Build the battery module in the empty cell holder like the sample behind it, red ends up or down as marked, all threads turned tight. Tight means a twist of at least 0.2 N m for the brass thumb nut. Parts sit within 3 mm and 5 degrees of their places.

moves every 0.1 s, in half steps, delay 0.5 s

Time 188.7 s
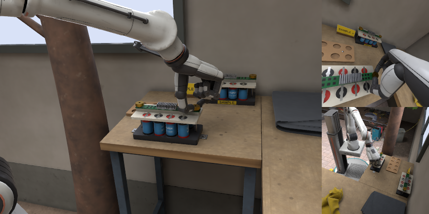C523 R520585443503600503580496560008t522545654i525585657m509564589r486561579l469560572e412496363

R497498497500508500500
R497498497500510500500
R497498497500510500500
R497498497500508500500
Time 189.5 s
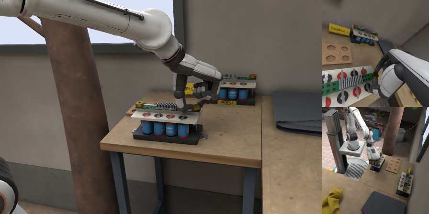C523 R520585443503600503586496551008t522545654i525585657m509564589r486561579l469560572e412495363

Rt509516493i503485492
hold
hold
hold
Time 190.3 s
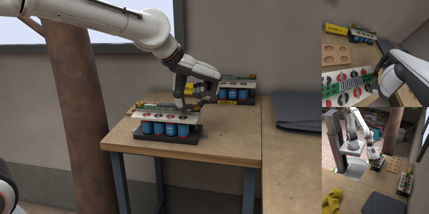C523 R520585443503600503587496549008t523545654i526585657m509564589r486561579l469560572e412495363

Rt501498500i500501500
Rt501498499i500502499
Rt501497500i500503499
Rt500493500i498509499m500498507r500499502l500500503
Rt500495501m500499508r500497509l501497507
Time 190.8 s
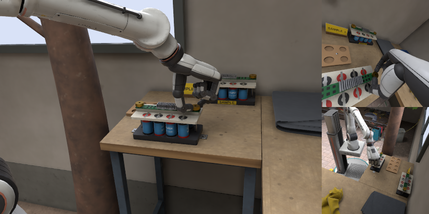C523 R520585443503600503587496548010t522544654i526587657m509564589r486561579l469560572e411495363

Rt501498501i499505500m500499508r500498506l500498505
Rm500500508r500496506l501497507
R500488500i500499500m500499507r500497505l500500504
R498472501500498500500m500499507l501500502
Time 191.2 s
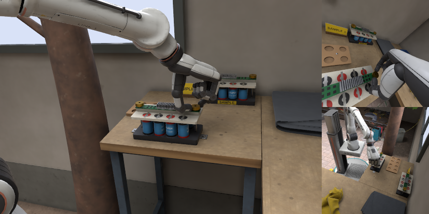C523 R520585443503600503588496548016t523540654i525591656m509564590r486561580l469560573e411495363

R494464500500488500500r500500503l501500502
R488468502500478500500r500501502
R483476506500470500500r500501502
R476484510500464500500r500501502l500499502
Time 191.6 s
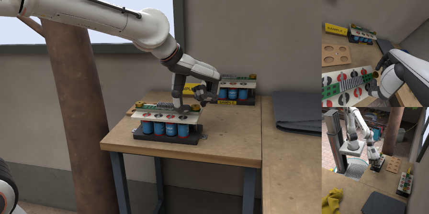C523 R520584443503600503588496548020t524538655i524596656m509562602r486556589l469556581e411495363

R470488510501462502500
R468490511503464501500
R466494511503464501500
R466496511501464502500
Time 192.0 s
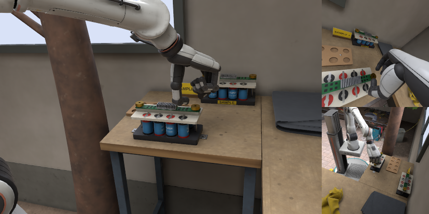C523 R518578444504600503579496561019t524538655i524596656m509562605r486556592l470556583e409495361

R466498511501462502500
R466500511501462502500
R468500511501464502500
R468500511501464502500
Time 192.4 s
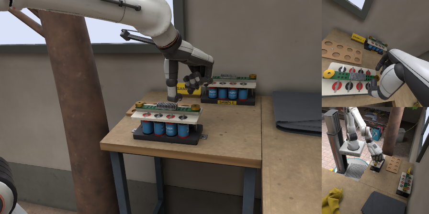C523 R511576446503600503560495580019t524538655i524596656m509562605r486557593l469555584e408495361

R466500511501462502500
R466502511501462502500
R466500511501464504500
R468500511499464504500
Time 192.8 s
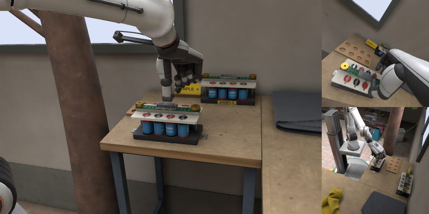C523 R504576449502600504535496594019t524538655i524596656m509562605r486557593l469555584e409495361

R466502511499462503500
R466502511501462502500
R466500511501462502500
R468500511499464503500
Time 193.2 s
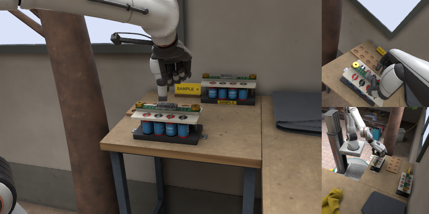C523 R497576451501600504507495600019t524538655i524596656m509562605r486557593l469555584e412495363

R468502511499464503500
R466504511499462503500
R466504511499464503500
R470506510499466503500
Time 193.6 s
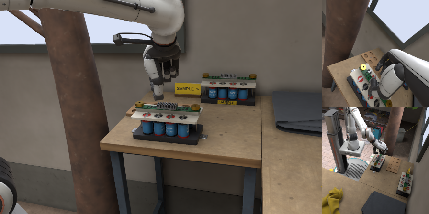C523 R489576454500600505478496597019t524538655i524596656m509562605r486557593l469555585e416496366

R473508507499468503500
R478512505499472503500
R485514505499480503500
R491516503499488503500
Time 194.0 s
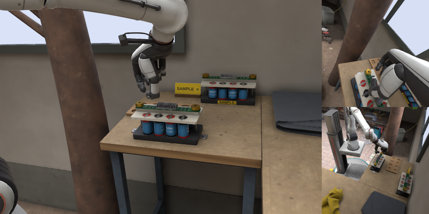C523 R482576456499600504452496588019t524538655i524596656m509562605r486557593l469555585e420497369

R496512499
R499506498500498500500
hold
hold
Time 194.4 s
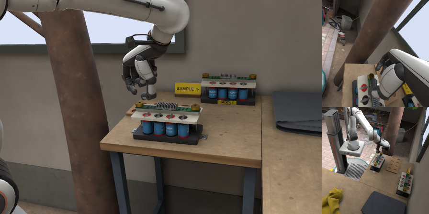C523 R478579458498600503435496576019t524538655i524596656m509562605r486557593l469555585e424498373

hold
hold
R500500500
hold
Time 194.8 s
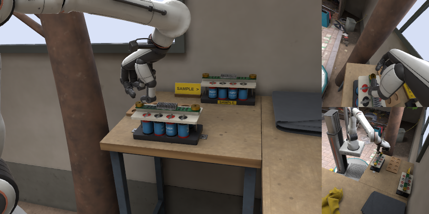C523 R477580458497600503433496574019t524538655i524596656m509562605r486557593l469555585e425498374

hold
R499500498
R499510498
R499520498
R499522498
R499518498
R499510498
hold
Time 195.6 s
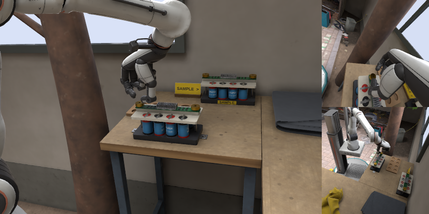C523 R477581458497600503433496574019t524538655i524596656m509562605r486557593l469555585e426498374

hold
R498498501500502500500t500502500i500497500
R498500501500506500500t500505500i500495500
R497500499500508500500
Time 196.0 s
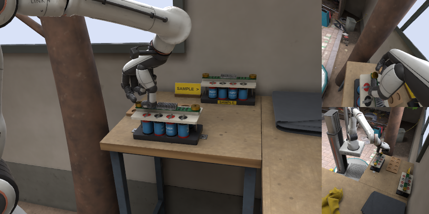C523 R477586458497600503433496574019t524538655i524596656m509562605r486557593l469555585e426499374

R499498498500508500500i500495500
R499498498500510500500i500495500
R499498498500514500500t500497500i501495500
R499498498502518499500i501495500
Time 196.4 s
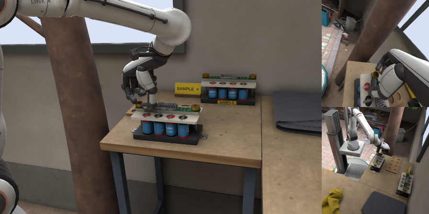C523 R477586458497600503434496575018t524539655i524594656m509562605r486557593l469555585e426498374

R500498500502520499500i501495500
R500500500500524500500t501502499i500499499
R499500498499528498500t501509497i501494496m500500498r500501498l501500498
R499498498501528497500t502515495i502489494m500499495r500500496l501501496
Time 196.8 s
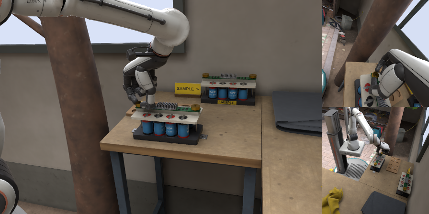C523 R477586458497600502440496580011t524543655i525589657m509562605r486557593l469555585e424498372

R499498498502528499500t502517493i503485492r500500496
R499496498502530499500m500500495r500500496l501501496
R499496498499530498500t502516494i502484493m500500495r500500496l501501497
R499496498499530498500t502516494r500500496l501501497
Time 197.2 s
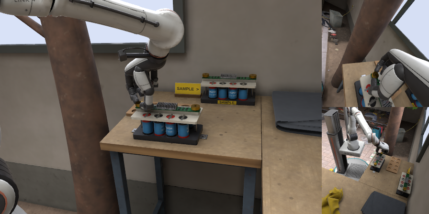C523 R478586458497600503454496589012t524541655i525586657m509562605r486557593l469555584e419497369

R499496498501530497500m500500496r499501496l500501497
R499498498501530497500i503484492m500500496r499501496l500501497
R499498498500530500500
R499498498500528500500m500501496r500501496l500501497
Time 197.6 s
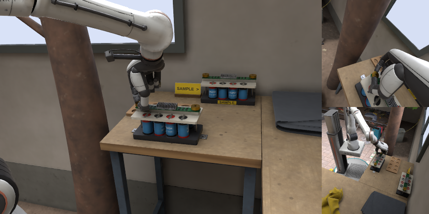C523 R478586458498600504476496597007t524544654i526585656m509561599r486557588l470556580e413496364

R499498498501528497500
R499496498501530497500
R499498498499530498500m500502498r500502499l500501499
R499498498500530500500
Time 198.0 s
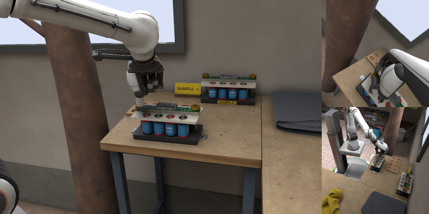C523 R478586458499600504498496600007t524544654i525584656m509561594r486558584l470558576e407495359

R499498496500530500500
R499498496499530498500r499502499
R499498498499530498500
R499498496500530500500
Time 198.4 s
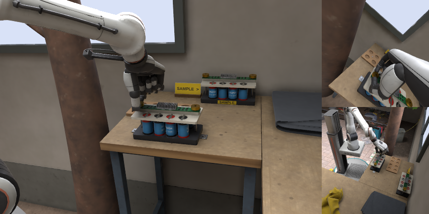C523 R478586457500600505521495598008t524544654i525584656m509562591r486558580l469559573e402496355

R499498496500530500500
R499498498499530498500
R499498496499530498500
R499498496497528499500
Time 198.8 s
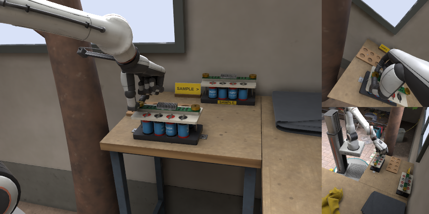C523 R478586457501600504543495590009t524545654i525585656m509564589r486561580l469560573e399496351

R499498498498528501500
R499498498500518500500
hold
hold
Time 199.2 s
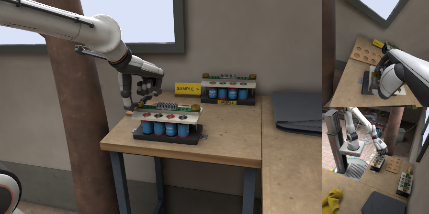C523 R478586457502600504562495578009t524545654i525585656m509564589r485561579l469560573e398497348

Rt502512495i502488494
Rt501504498i501496498
Rt500499500i500501500
Rt500499500
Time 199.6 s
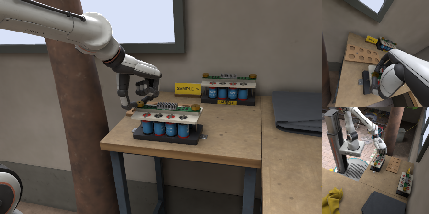C523 R478586457503600504574495567009t524545654i525585656m509564589r485561579l469560573e398497347

Rt500498500i500501500
Rt500498500i500501500
Rt500494501i499507499m500499502r500499502l500499502
Rt500494500i499510499m500499508r500500505l500500504
Rt500497500i499508499m500497511r500498505l500498505
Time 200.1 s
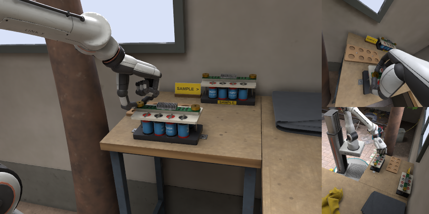C523 R478586457503600504574495567012t524543655i525587657m509564589r485561579l469560573e398497347

Ri499503500m500498511r500497509l502497508
Ri500499500m500500508l502496505
Rm500501505r500501505l501499503
R500498500500496500500r500500503l500500503
R500498500500492500500r500500503
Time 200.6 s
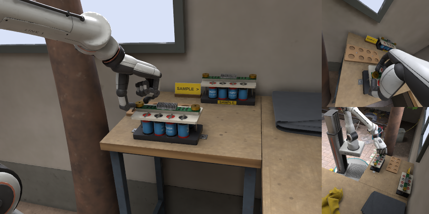C523 R478586457503600504574495567021t523537655i524596656m509562596r486560584l468559576e398497347

R502500499500490500500m500500501
R500500500500484500500r500499502l501499501
R500500500500476500500
R500500500500470500500
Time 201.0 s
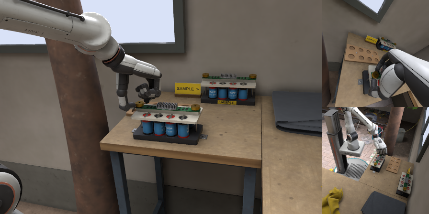C523 R478586457503600504573495568020t524537655i524595656m509562605r486559591l469556582e398497347

R502500499500464500500
R502498499500462500500
R500500500501460502500
R498500501501456502500
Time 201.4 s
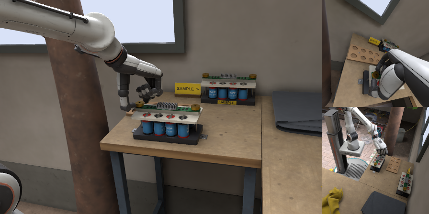C523 R478586457502600504564496577020t524538655i524595656m509562605r486557594l470555585e398497348

R501500502501452502500
R501500502501450502500
R500500500501448502500
R500500500501446502500
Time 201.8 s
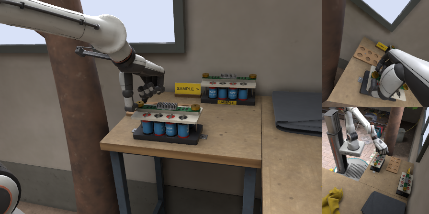C523 R478586457502600504539496592020t524538655i524595656m509562605r486557594l470555585e399496352

R500500500501446502500
R498500501499448503500
R497502499499448503500
R497502499499446503500
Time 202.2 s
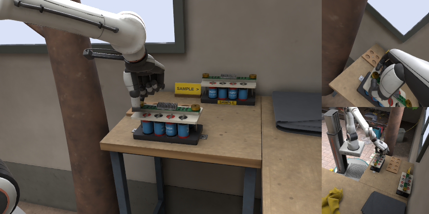C523 R478586457501600504503496600020t524538655i524595656m509562605r486557594l470555585e406495359

R498502501499446503500
R498502501499450503500
R499502498496466501500
R499500498496486501500
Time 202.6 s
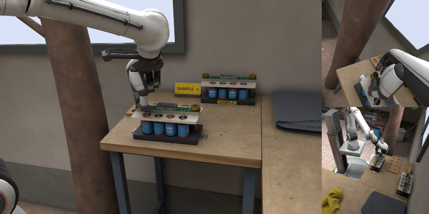C523 R478585458499600504463496593020t524538655i524595656m509562605r486557594l470555585e416496367

hold
hold
R499500496500502500500t501501500i500499500
R499500496500504500500t501505500i501496500
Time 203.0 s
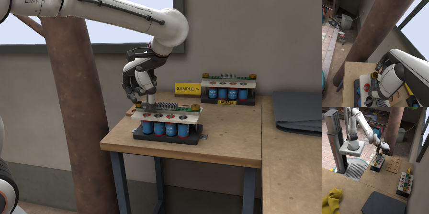C523 R478586458498600504434496575020t524538655i524595656m509562605r486557594l470555585e426498374

R497500499500506500500
R497498499500508500500i500495500
R499498498500510500500t500502500i500496500
R499498498500510500500t500497500i500496501
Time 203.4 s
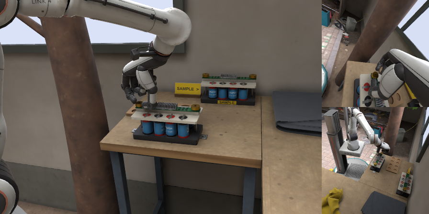C523 R477586458498600503433496574020t524538655i524595656m509562605r486557594l470555585e426499374

R500500500500514500500i501495500
R500498500500518500500i501495500
R499498498500524500500i501495500
R499498498500528500500t500505499i500498499r500500499
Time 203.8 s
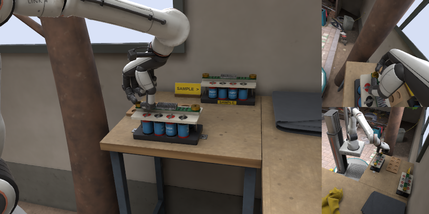C523 R477586458497600503437496578013t524542655i525590656m509562605r486557594l470555585e425498373

R501500496501530497500t501510497i501494496m500500497r500501497l500501497
R501500496501530497500t501516495i502488493m500499495r500500496l501501496
R501498497501532497500t502517494i503484492r500500496
R501496497500532500500t502515494m500500495r500500496l501501496
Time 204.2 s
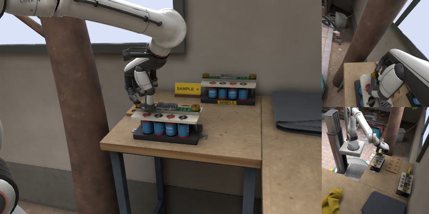C523 R477586458497600503449496586014t524539655i526586657m509562605r486557594l470555585e422497371

R501496497500530500500t502516494i502484492m500500495r500500496
R501498497501530497500t503515494r500501496l501501497
R499496498501532497500t503513495i502486493m500500496r500501496l500501497
R499496498502532499500t504514494i503485493m500500496r500501496l500501497
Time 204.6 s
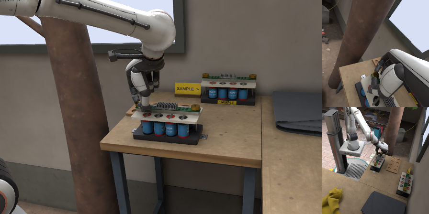C523 R477586458498600504470496595008t524544654i526585656m509561601r486557590l470556581e415496366

R499498498502530499500t504515494i503484492m500500496r500501496l500501497
R499498498499530498500m500501496r499501496l500501497
R499496498499532498500r499501497
R499498498499532498500t505513495i503486494m500502498r499502498l500501498
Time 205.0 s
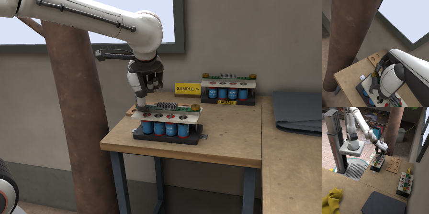C523 R478586458499600504493496600007t522545654i525585656m509561596r486558585l470557577e409495361

R499498496499530498500t505515494i503485493m500502498
R499498496500532500500r500502499
R499498496500532500500i502484492
R499498496499530498500
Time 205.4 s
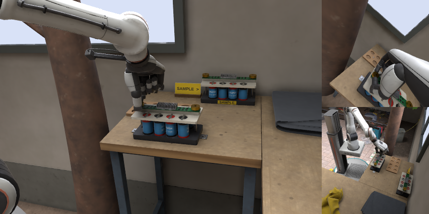C523 R478586457500600504516496599007t522545654i525584656m509562591r486559581l469559573e403495356

R499500496499530498500
R499498496499532498500
R499498496499532498500
R499500496500532500500t507515493i503485492
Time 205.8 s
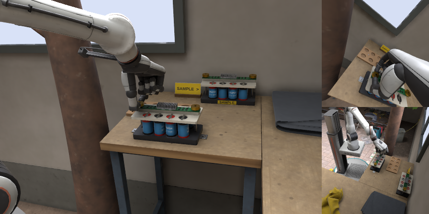C523 R478586457500600504539496592008t522545654i526585656m509564589r486561580l469559572e399496352

R499500496500532500500
R501498496499530498500
R501498497499518498500
hold
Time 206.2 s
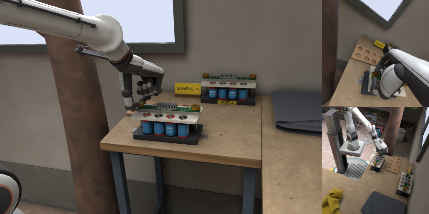C523 R478586457502600504559496580008t521545654i526585656m509564589r486561580l469559572e398497349

hold
Rt506512495i501489495
Rt502504499i500496499
Rt500499500i500501500
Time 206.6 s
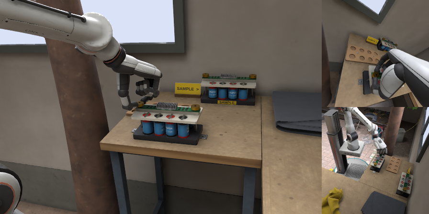C523 R478586457503600504573495568008t521545654i527585656m509564589r486561580l469559572e398497347

Rt500499500
Rt500498500i500502500
Rt501498500
Rt501494500i499507500m500499503r500499502l500499502
Rt501489502i497514499m500499508r500496505
Rt502491501i497514499m500499508r500497508l501497507
Rt502495500i498507500m500500509r500499506l501499504
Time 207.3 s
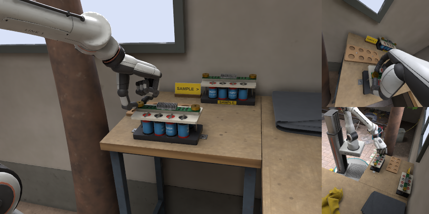C523 R478586457503600504574495568012t520542654i527587657m509564589r486561580l469559572e398497347

Rm500500508r500500504l501498508
Rm500499507r500500503l501499506
R499496498r500500503
R499484498m500499502r500500503
R500470500r500500503l500500501
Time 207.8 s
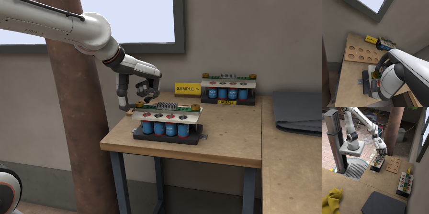C523 R478586457503600504574495567028t522533655i524601656m509563597r486557586l469557577e398497347

R500456500501500502500r500500503
R501446497504498507500
R510442492511494513500
R521442487517492520500
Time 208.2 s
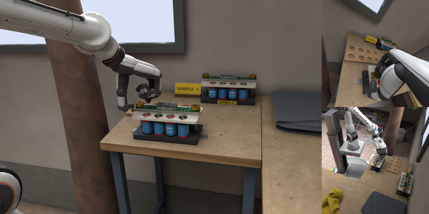C523 R478585456503600504574495567028t523532655i524601656m509562604r486557590l470556584e398497346

R535446480521490525500
R546450474523490526500
R558458470523490526500
R563466467521490527500
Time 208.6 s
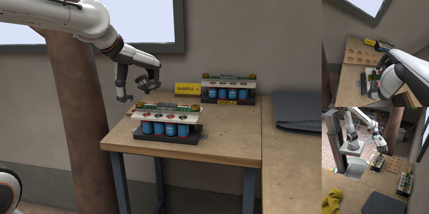C523 R478575456499600507573496568028t523532655i524601656m509561605r486557593l469556584e396497345

R566472465522490529500
R565476466522490529500
R559482468520490527500
R552484472516490524500
